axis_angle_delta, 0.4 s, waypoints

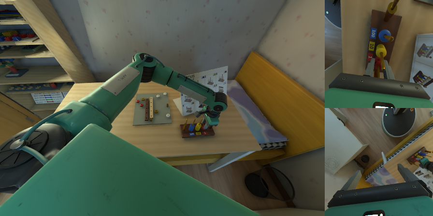R 375 -419 463, 0 0 -100, 0 100 0, 110. L 541 -44 77, 0 1 -100, 85 53 1, 25. Base. Head 27 51. Camera 122 32 658, 56 29 -78, 45 -89 0

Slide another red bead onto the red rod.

right position: 0.0 0.0 0.0; rotation: -0.75 -0.66 0.03 0.1
left position: 0.0 0.0 0.0; gripper: 4.0
base: 0.0 0.0 0.0
head: -0.2 0.0
